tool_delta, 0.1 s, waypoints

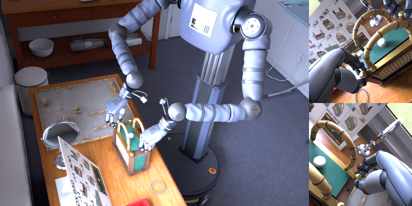R -80 1055 1026, 0 100 0, -79 0 -61, 10, tips 14 35 124, 24 60 125, 6 60 125, -10 40 61, -21 40 55. L 68 1055 893, 1 100 -1, 93 0 37, 10, tips 16 -34 123, 24 -58 125, 6 -59 125, -10 -40 61, -21 -40 55. Base. Camera 1202, 6 67 74, 100 -9 0

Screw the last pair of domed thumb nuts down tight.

R501501499500499574490t503512496i499493498m500495498r500501496l500501497 L499500499499501565490t501491497i498506498m500505498r500500497l500500498 B500500500
